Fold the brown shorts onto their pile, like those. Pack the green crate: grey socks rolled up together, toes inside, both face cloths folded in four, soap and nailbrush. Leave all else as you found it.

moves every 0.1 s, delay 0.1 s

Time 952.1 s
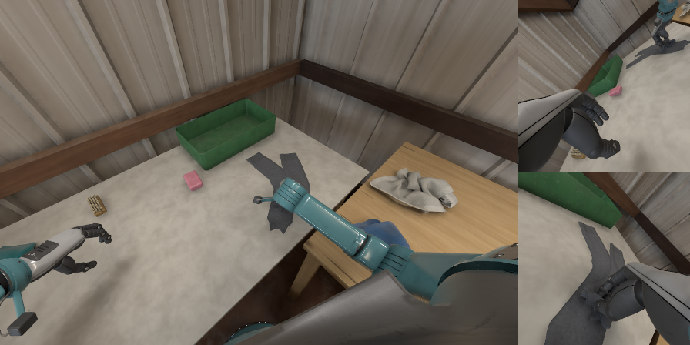C548 R526654350500600500524500597000t516541623i522557625m504555624e576610278 L406624296506597525477526406041t515481625i521426625m504426625e373552201 E478548

R500503500
R500501500
hold
hold
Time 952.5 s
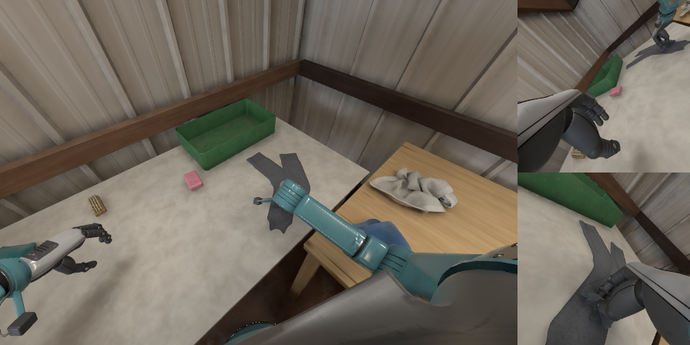C548 R526655350500600500524500597000t516541623i522557625m504555624e576610278 L406624296506597525477526406041t515481625i521426625m504426625e373552201 E478548

hold
R500500499t503528486i498481491m500493496
R500500498t501514495i499490497m500497499
R499500497t499495500i500503500m500506501
R499500496t499495501i501501500m500503501
R499500496t499489501i500507500m500508501
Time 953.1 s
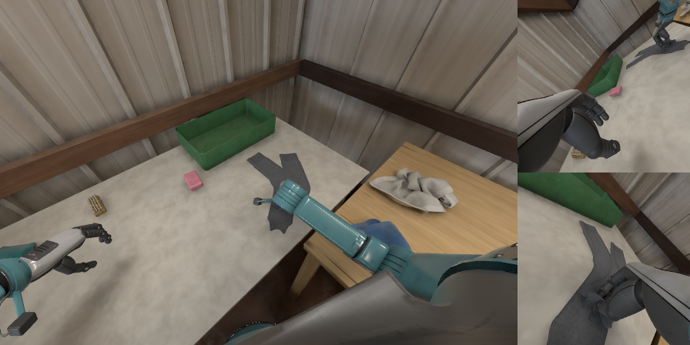C548 R526655349500600500524500597005t516538623i521558625m504558624e576610277 L406624296506597525477526406041t515481625i521426625m504426625e373552201 E478548

R499500497t500493501i500503501m500503501
R499500497t500491500i500507500m500507500
R499500497t500499500i500501500m500501500
R499500497t500495500i500505500m500506500
